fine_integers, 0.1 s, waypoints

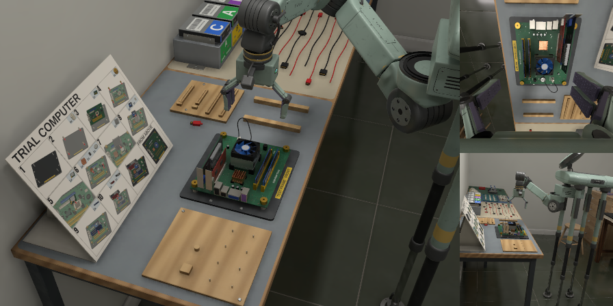R 584 124 196, 0 -1 -100, 100 0 0, 120. Base. Camera 302 1089 936, 26 -71 -65, -94 -33 -1
58422,12441,19620,22165,22163,-65,12000,0,0,0

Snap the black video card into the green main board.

done
